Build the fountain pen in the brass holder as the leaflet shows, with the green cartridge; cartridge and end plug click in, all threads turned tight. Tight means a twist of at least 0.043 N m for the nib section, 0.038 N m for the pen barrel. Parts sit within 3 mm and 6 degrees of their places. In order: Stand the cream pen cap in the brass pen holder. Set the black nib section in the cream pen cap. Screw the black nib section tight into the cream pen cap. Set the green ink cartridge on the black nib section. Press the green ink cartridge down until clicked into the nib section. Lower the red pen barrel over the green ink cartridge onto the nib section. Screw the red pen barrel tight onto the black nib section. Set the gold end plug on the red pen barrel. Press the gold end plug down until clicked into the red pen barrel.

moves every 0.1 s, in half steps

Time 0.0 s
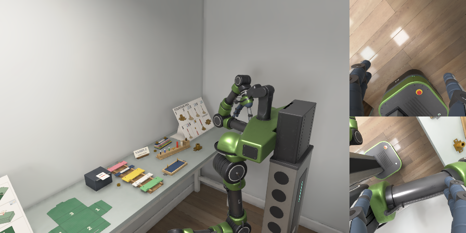C519 R600630607488599501464495593126t500425646i512574647m488574647e580649658 L487779491493600499493500600126t500575645i512426647m488426647e573736501

R501500498
R501496498 L501496498
R501488498e498492499 L501488498e500490500
R501478498e500480500 L501478498e500478500
R502466497e500468500 L500466500e500464500
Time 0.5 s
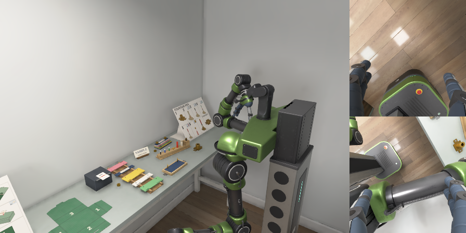C519 R600628607488599501464495593126t500425646i512574647m488574647e580648658 L487778491493600499493500600126t500575645i512426647m488426647e573735501

R502454497e500456500 L500454500e500454500
R501442498e500444500 L501442498e498448499
R501434498e500436500 L501434498e498446499
R501434498e500436500 L501434498e498446499
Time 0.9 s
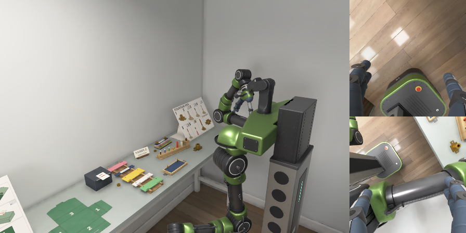C519 R600620607488599501464495593126t500425646i512574647m488574647e580639658 L487769491493600499493500600126t500575645i512426647m488426647e573727501

R501438498e500440500 L501438498e498446499
R501444498e500446500 L501444498e498446499
R501446498e500446500 L500446500e500446500
R501448498e500450500 L500448500e500446500
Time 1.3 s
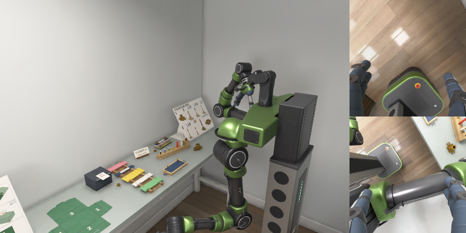C519 R600610607488599501464495593126t500425646i512574647m488574647e580630658 L487760491493600499493500600126t500575645i512426647m488426647e572718501

R502444497e500446500 L500446500e500446500
R502446497e500448500 L501446498e500446500
R502444497e500446500 L501444498e500446500
R503446499e500448500 L501446498e500446500
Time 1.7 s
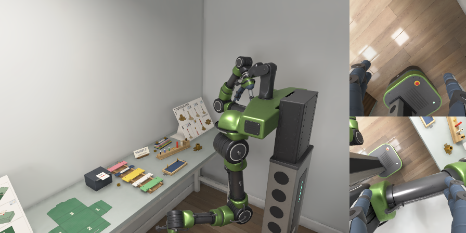C519 R600602607488599501464495593126t500425646i512574647m488574647e580621658 L487751491493600499493500600126t500575645i512426647m488426647e572709501

R503446499e500450500 L501446498e500446500
R501446498e500448500 L501446498e500446500
R501444498e498446499 L501444498e500446500
R501444498e498446499 L501444498e500446500
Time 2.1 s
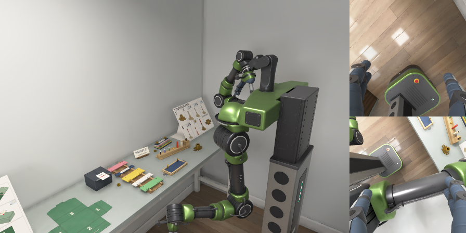C519 R600593607488599501464495593126t500425646i512574647m488574647e580612658 L487742491493600499493500600126t500575645i512426647m488426647e572701501

R502444497e498446499 L501444498e500446500
R502446497e500448500 L501448498e500446500
R502446497e500448500 L500448500e500446500
R501446498e500448500 L502446501e500446500
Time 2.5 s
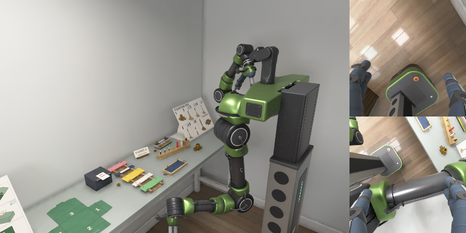C519 R600584607488599501464495593126t500425646i512574647m488574647e580603658 L487733491493600499493500600126t500575645i512426647m488426647e572692501

R501448498e500450500 L503446499e500446500
R501448498e500450500 L501446498e500446500
R501452498e500454500 L501452498e500444500
R501460498e500462500 L501460498e502448501
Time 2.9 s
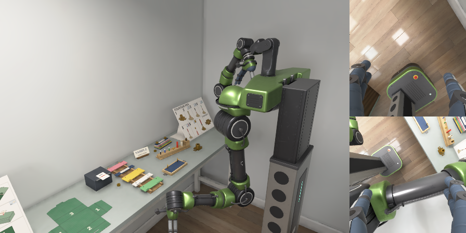C519 R600577607488599501464495593126t500425646i512574647m488574647e580595658 L487726491493600499493500600126t500575645i512426647m488426647e572683501

R502472497 L501474498e502462501
hold
hold
hold
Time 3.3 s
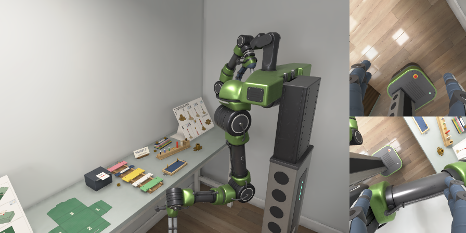C519 R600573607488599501464495593126t500425646i512574647m488574647e580592658 L487722491493600499493500600126t500575645i512426647m488426647e573678501

hold
L501496498
R503492499e500494500 L501490498e500494500
R503482499e500484500 L501480498e500484500
R503470499e500472500 L500468500e500470500
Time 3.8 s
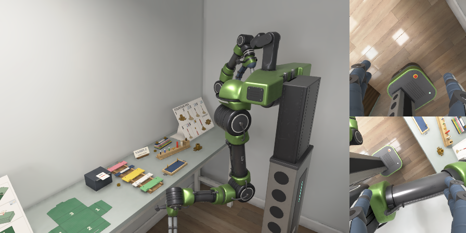C519 R600571607488599501464495593126t500425646i512574647m488574647e580591658 L487721491493600499493500600126t500575645i512426647m488426647e573677501

R501458498e498460499 L500458500e500458500
R502446497e498448499 L501446498e498450499
R502434497e498436499 L501436498e498446499
R502432497e498434499 L501434498e498444499
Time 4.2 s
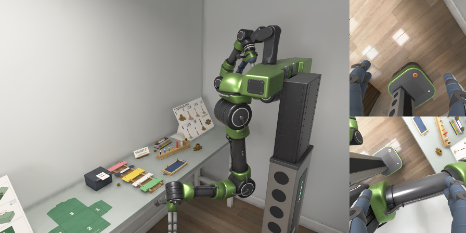C519 R600564607488599501464495593126t500425646i512574647m488574647e580583658 L487713491493600499493500600126t500575645i512426647m488426647e573670501

R501434498e498436499 L501434498e498444499
R501440498e498442499 L501440498e498444499
R501444498e500446500 L501444498e500444500
R502444497e500446500 L501444498e500444500
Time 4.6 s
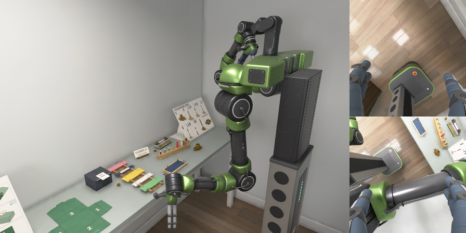C519 R600553607488599501464495593126t500425646i512574647m488574647e580573658 L487703491493600499493500600126t500575645i512426647m488426647e572661501

R502444497e500446500 L503444499e500444500
R502444497e500446500 L503444499e500444500
R502442497e500446500 L503444499e500444500
R501442498e500444500 L501442498e498444499
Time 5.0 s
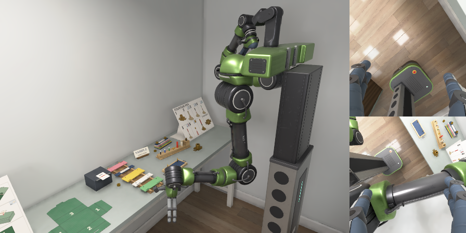C519 R600544607488599501464495593126t500425646i512574647m488574647e580564658 L487694491493600499493500600126t500575645i512426647m488426647e572652501

R501444498e500446500 L501444498e498444499
R501444498e500446500 L501444498e498444499
R504444498e500446500 L501444498e500444500
R504444498e500446500 L501444498e500444500
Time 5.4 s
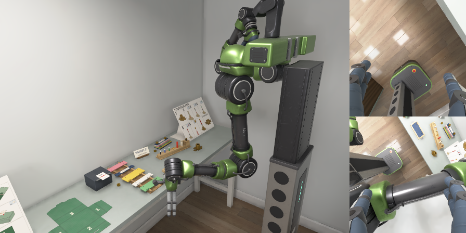C519 R600536607488599501464495593126t500425646i512574647m488574647e580555658 L487686491493600499493500600126t500575645i512426647m488426647e572643501

R504444498e500446500 L501444498e500444500
R502444497e498446499 L501444498e500444500
R501444498e498446499 L501444498e500444500
R501444498e498446499 L501444498e500444500
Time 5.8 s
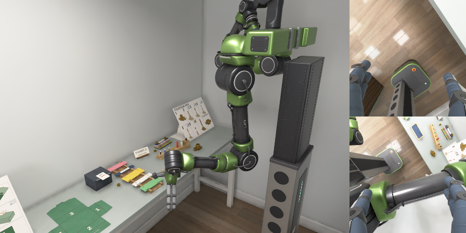C519 R601527607488599501464495593126t500425646i512574647m488574647e580545658 L487677491493600499493500600126t500575645i512426647m488426647e572634501

R501442498e498446499 L501442498e498444499
R502444497e498448499 L501444498e500444500
R502452497e498454499 L501452498e500444500
R502464497e498466499 L501464498e502450501
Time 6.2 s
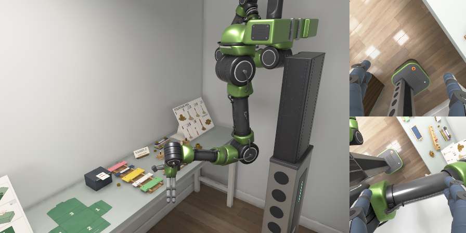C519 R600518607488599501464495593126t500425646i512574647m488574647e580537658 L487667491493600499493500600126t500575645i512426647m488426647e572625501

R502476497 L501478498
L501488498
hold
hold
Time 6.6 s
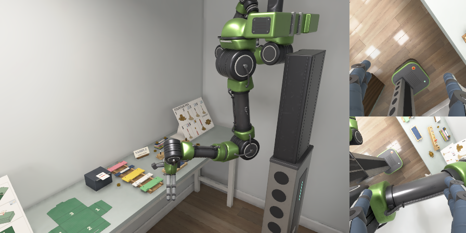C519 R600515607488599501464495593126t500425646i512574647m488574647e580534658 L487664491493600499493500600126t500575645i512426647m488426647e573621501

hold
hold
B502498500
B507492500
B515483501
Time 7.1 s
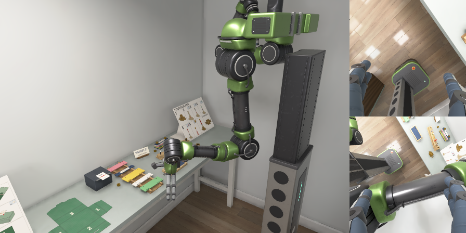C519 R600514608488599501464495593126t500425646i512574647m488574647e580534659 L487664492493600500493500600126t500575645i512426647m488426647e573621503

B523473501
B530465501
B535459501
B539455501
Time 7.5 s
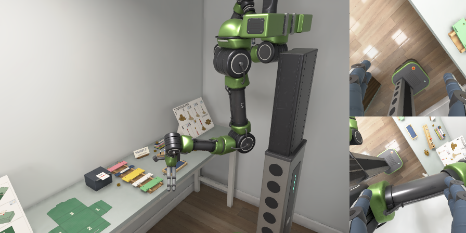C519 R600514623488599501464494593126t500425646i512574647m488574647e581534678 L487664506493600500493500600126t500575645i512426647m488426647e573621521

B542452502
B543451502
R501498491 B542452502
B540454501
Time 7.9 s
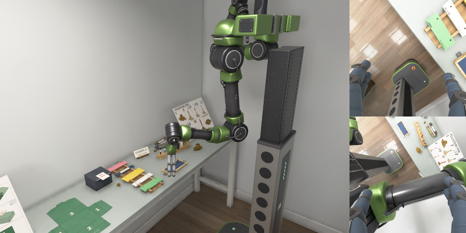C519 R600515652488599500463495593126t500425646i512574647m488574647e579534705 L488664535493600499492500600126t500575645i512426647m488426647e573621549

B537458501
B532463501
B526470501
B518479501
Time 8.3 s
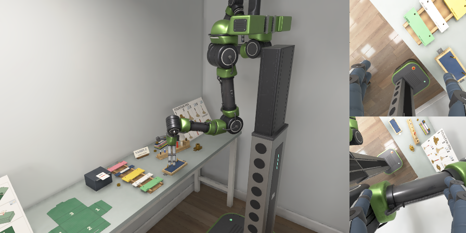C519 R600515678488599500463495593126t500425646i512574647m488574647e579534727 L488664560493600499492501600126t500575645i512426647m488426647e574621570

B510488500
hold
hold
hold
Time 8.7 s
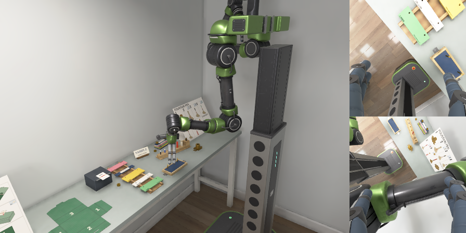C519 R600515680488599501463495593126t500425646i512574647m488574647e579533730 L488664563493600499492500600126t500575645i512426647m488426647e573621574

hold
hold
hold
hold
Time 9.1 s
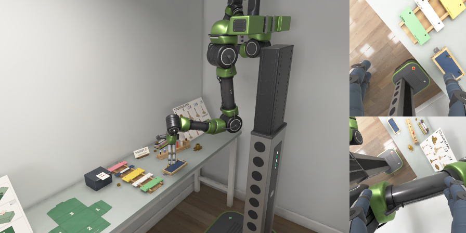C519 R600515681488599500463495593126t500425646i512574647m488574647e579534730 L488664563493600499492500600126t500575645i512426647m488426647e574621574

hold
hold
hold
hold
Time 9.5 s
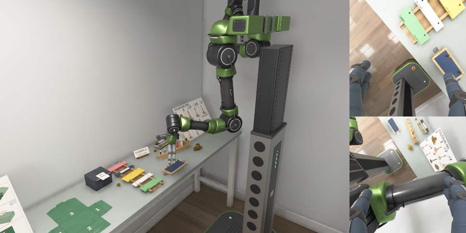C519 R600515681488599501463495593126t500425646i512574647m488574647e579534731 L488664563493600499492500600126t500575645i512426647m488426647e574621574

hold
hold
E501501
E509514
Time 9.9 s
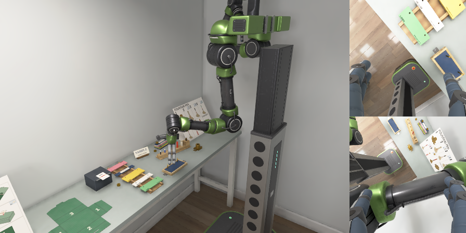C519 R600515681488599501463495593126t500425646i512574647m488574647e579534731 L488664563493600499492500600126t500575645i512426647m488426647e574621574

E527541
E547572
E559590
E557586
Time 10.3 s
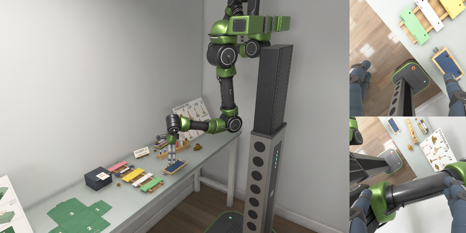C519 R600515681488599501463495593126t500425646i512574647m488574647e579534731 L488664563493600499492500600126t500575645i512426647m488426647e574621574

E540561
hold
hold
hold
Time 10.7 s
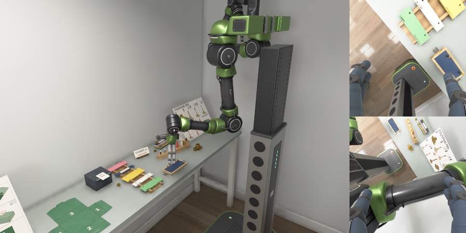C519 R600515681488599501463495593126t500425646i512574647m488574647e579534731 L488664563493600499492500600126t500575645i512426647m488426647e574621574

hold
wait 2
L506506529500520503500t500497500i500503500m500503500
L512514562498540507500t500489500i500511500m500511500
L519524598495562509500t500488500i500512500m500512500
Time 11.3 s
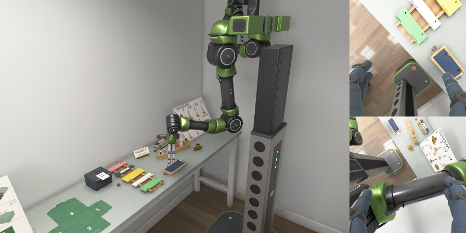C519 R600515681488599501463495593126t500425646i512574647m488574647e579534731 L489665566492600499500501600123t500571646i512431647m488431647e575621573

L523530619492576512500t500489500i500511500m500511500
L524532630490584513500t500489500i500511500m500511500
L525532635490588513500t500489500i500511500m500511500
L525532637490588513500t500489500i500511500m500511500
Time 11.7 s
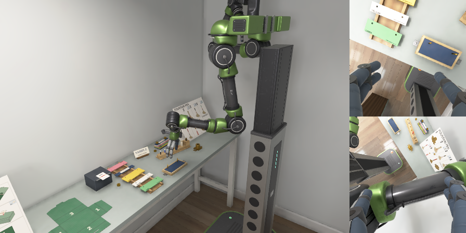C519 R600515681488599501463495593126t500425646i512574647m488574647e579534731 L492670587485599499543508590094t500556646i512445647m488445647e579620567

L525534637487588513500t500489500i500511500m500511500
L524534639486588514500t500489500i500511500m500511500
L524534639483588514500t500489500i500511500m500511500
L524534639482588512500t500489500i500512500m500512500
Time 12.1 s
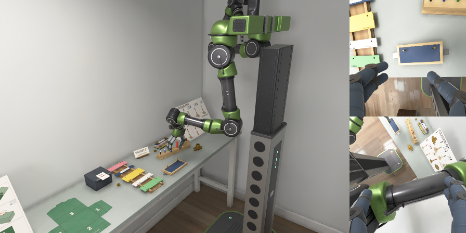C519 R600515681488599501463495593126t500425646i512574647m488574647e579534731 L495675606478598499575518563071t500544646i512457647m488457647e572621561

L524532639480588514500t500489500i500512500m500512500
L525532640477586513500t500488500i500512500m500512500
L526532639477586513500t500488500i500512500m500512500
L526532639475584513500t500487500i500513500m500513500
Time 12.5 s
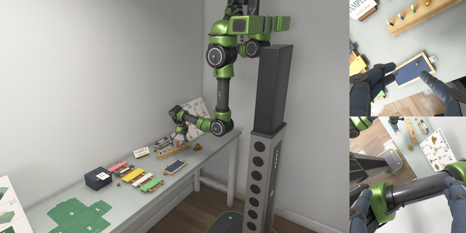C519 R600515681488599501463495593126t500425646i512574647m488574647e579534731 L498681632469595500594531512039t500529646i512472647m488472647e558622566

L525532637472584513500t500487496i500510497m500510497
L525532637470584514500t500496500i500503500m500503500
L525530637470584514500t500490497i500508498m500508498
L525530637467582514500t500477489i500519493m500519493
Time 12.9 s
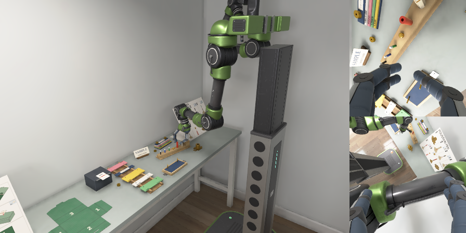C519 R600515681488599501463495593126t500425646i512574647m488574647e579534731 L502687654462592501586536463020t500518645i512481646m488481646e548621584

L524530636467580514500t500496499i500503499m500503499
L523528626469574513500t500509504i500494503m500494503
L521524610470564511500i500489504m500489504
L516518580478548508500i500494502m500494502
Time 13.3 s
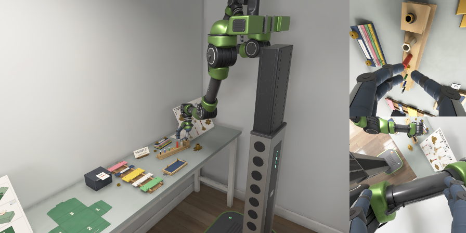C519 R600515681488599501463495593126t500425646i512574647m488574647e579534731 L505691673456590502562532429012t500514644i512485646m488485646e545613608

L511510551484532506500
L506506523491518502500
hold
hold
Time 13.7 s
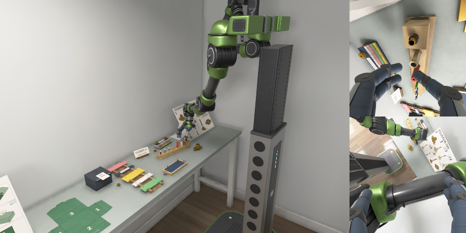C519 R600515681488599500463495593126t500425646i512574647m488574647e579534731 L507693683453588502547526416020t500519646i512482646m488482646e544607618

L500498497
hold
hold
hold
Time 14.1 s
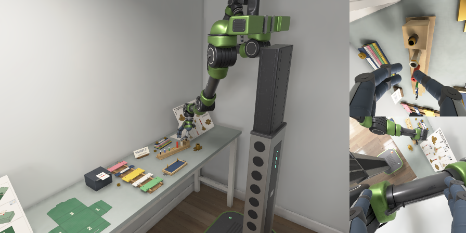C519 R600515681488599501463495593126t500425646i512574647m488574647e579534731 L507693683453588502546526415020t500519646i512482646m488482646e544607619

hold
L501496494
hold
hold
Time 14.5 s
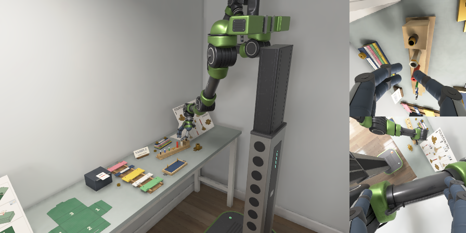C519 R600515681488599500463495593126t500425646i512574647m488574647e579534731 L507693683453588502547526415020t500519646i512482646m488482646e544607618

hold
hold
L505514493
L508528491
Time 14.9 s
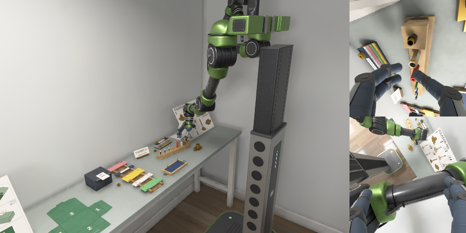C519 R600515681488599500463495593126t500425646i512574647m488574647e579534731 L507694682453588502547526415020t500519646i512482646m488482646e544607618

L508534491
L505528493
L502520496
L500514497
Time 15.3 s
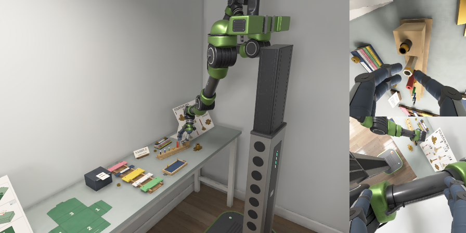C519 R600515681488599500463495593126t500425646i512574647m488574647e579534731 L508699682453588502547526415020t500519646i512482646m488482646e544606620

hold
L500504497
hold
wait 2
Lt500495500i500504500m500504500
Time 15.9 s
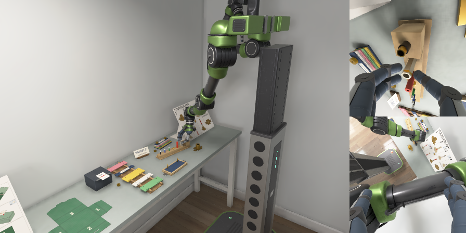C519 R600515681488599500463495593126t500425646i512574647m488574647e579534731 L508700682453588502547526415020t500519646i512482646m488482646e544605621

hold
Lt500494500i500504500m500504500
Lt500494500i500505500m500505500
Lt500494500
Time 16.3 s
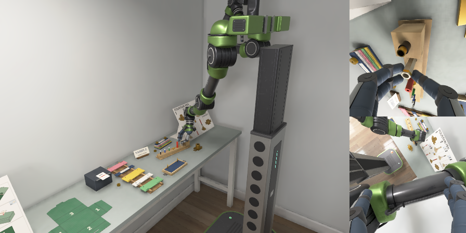C519 R600515681488599500463495593126t500425646i512574647m488574647e579534731 L508700682453588502547526415011t500513646i512485647m488486646e544605621

Lt500500499i500499500m500505500
Lt500501499i500500499m500505500
Lm500505500
Lm500505500
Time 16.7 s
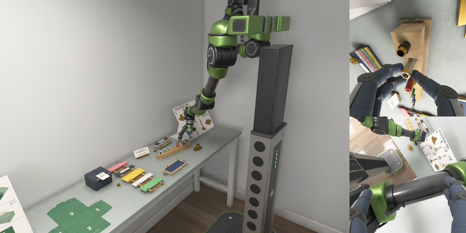C519 R600515681488599500463495593126t500425646i512574647m488574647e579534731 L508700682453588502547526415009t500514646i512484647m488492647e544605621

Lt500498500m500500499
Lt500495498i500503499m500501499
Lt500494498i500504499m500502499
L500496497i500505499
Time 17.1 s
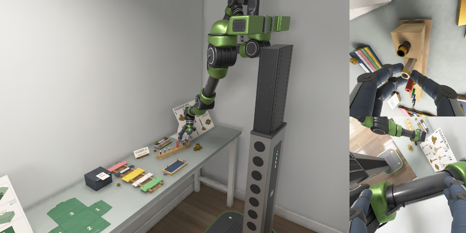C519 R600515681488599500463495593126t500425646i512574647m488574647e579534731 L508700682453588502547526415005t500512645i512484647m488494646e544605621

L500486497
L500472497501502502500i500506498
L501452492500504500500
L507440484502512499500
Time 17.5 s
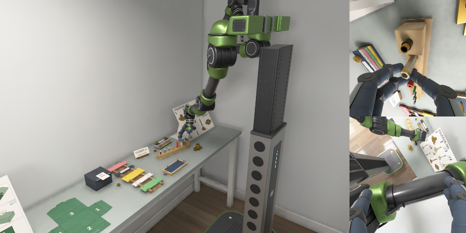C519 R600515681488599500463495593126t500425646i512574647m488574647e579534731 L508697682453588502546526415004t500511645i512485647m488495645e545607618

L523448465502536496500
L549464449502562496500
L585480458502584496500
L613488480499594498500
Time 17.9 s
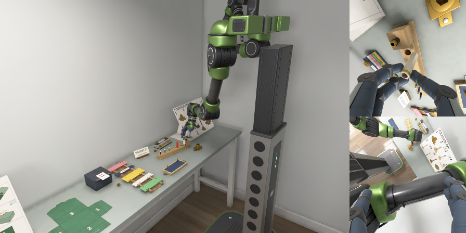C519 R600515681488599500463495593126t500425646i512574647m488574647e579534731 L514690677458589516522527406004t500511645i512485647m488496645e550616601

L626494502500592503500
L622498516501582504500
L596500516501562504500
L565498513501542504500
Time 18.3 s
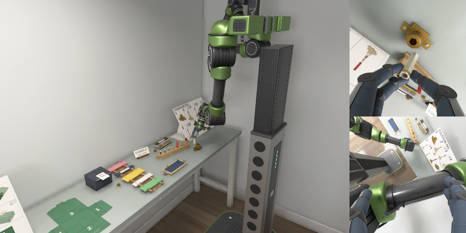C519 R601515681488599500463495593126t500425646i512574647m488574647e579534731 L534689679468589533476527407004t500511645i512485647m488496645e557620591

hold
L514498501501510502500
hold
hold
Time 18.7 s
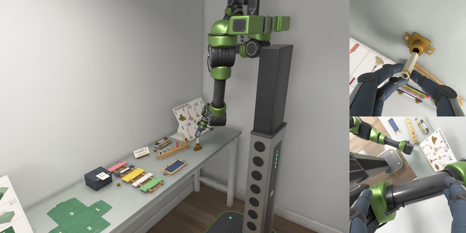C519 R600515681488599500463495593126t500425646i512574647m488574647e579534731 L538689680470588536467526409004t500511645i512485647m488496645e558620590

hold
hold
L501504494503498495500
L499510493505498491500
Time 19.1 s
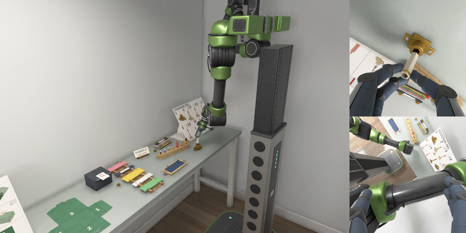C519 R600515681488599500463495593126t500425646i512574647m488574647e579534731 L538690680471588537468527409004t500511645i512485647m488496645e558620590

L499512493505496491500
L499512493505496491500
L501512494
L499514496
